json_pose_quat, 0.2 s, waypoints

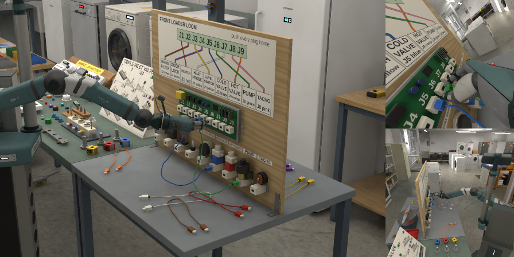R 76 873 256, -56 82 -15, 83 55 -10, 4, tips 10 32 124, 19 57 125, 7 45 63. Base. Camera 2258 706 995, -94 5 -33, 6 100 -1
{"arm": {"position": [0.076, 0.873, 0.256], "rotation": [0.592, -0.389, -0.650, -0.274], "gripper": 0.004, "thumb": [0.010, 0.032, 0.124], "index": [0.019, 0.057, 0.125], "middle": [0.007, 0.045, 0.063]}, "base": [0.000, 0.000, 0.000]}

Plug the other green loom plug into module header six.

{"arm": {"position": [0.077, 0.871, 0.257], "rotation": [0.594, -0.388, -0.650, -0.274], "gripper": 0.000, "thumb": [0.016, 0.051, 0.118], "index": [0.019, 0.039, 0.118]}}
